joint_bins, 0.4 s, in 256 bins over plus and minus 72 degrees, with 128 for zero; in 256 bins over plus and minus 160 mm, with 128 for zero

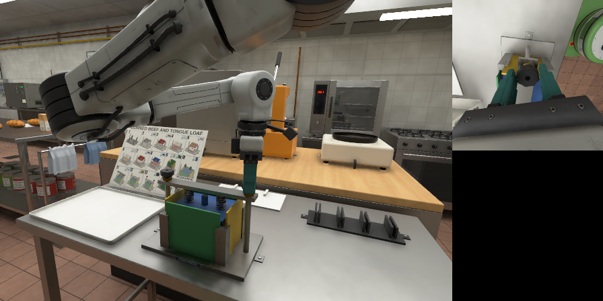R joints -113 65 101 135 -65 -100 -142, 525 171 197, 0 0 -100, -87 -50 0, 41. Torso joints 591. Base. Camera 56 -87 400, 80 56 -22, 58 -82 3

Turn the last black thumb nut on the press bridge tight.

128 129 128 128 128 129 132 2 128 128 128 128
